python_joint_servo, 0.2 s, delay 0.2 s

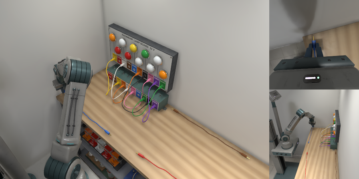R joints -23 37 44 102 -30 35 -1, 359 494 54, 5 33 -94, 99 -16 0, 12. Torso joints 453. Base. Camera -46 -487 960, 54 50 -68, 69 -72 1
arm.servo_j([-0.409, 0.640, 0.770, 1.774, -0.528, 0.606, -0.014])
arm.gripper.move(0.012)
torso.move(0.453)
base.move(0.000, 0.000, 0.000)

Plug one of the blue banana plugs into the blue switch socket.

arm.servo_j([-0.439, 0.494, 0.710, 1.960, -0.508, 0.495, 0.169])
arm.gripper.move(0.000)
